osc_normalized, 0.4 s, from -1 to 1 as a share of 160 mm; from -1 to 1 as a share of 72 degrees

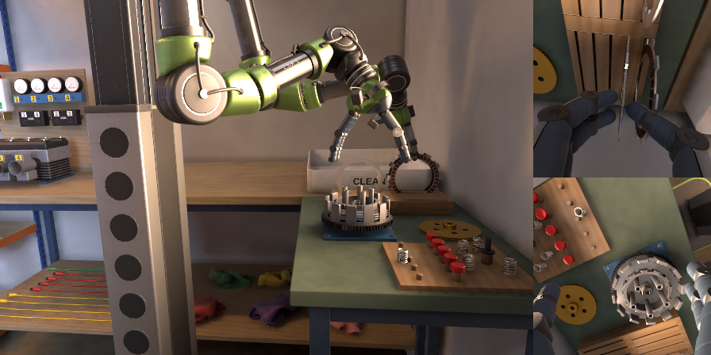R 403 -52 1043, 0 -11 -99, -94 34 -4, 126, tips 0 -75 146, 12 74 147, -12 74 147. L 549 232 996, 26 -3 -96, 1 100 -3, 9, tips 0 13 144, 12 -13 146, -12 -13 146. Base. Camera 296 -873 1167, -13 97 -20, 99 12 -3

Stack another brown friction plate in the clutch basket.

[0.000, 0.000, 0.000, 0.000, 0.000, 0.000, -1.00, 0.000, 0.000, 0.000, 0.000, 0.000, 0.000, 0.000, 0.000, 0.000, -0.001, -0.003, 0.001, 0.000, 0.000, 0.000, 0.97, 0.000, -0.036, 0.005, 0.000, 0.031, 0.003, 0.000, 0.025, 0.002, 0.000, 0.000, 0.000]
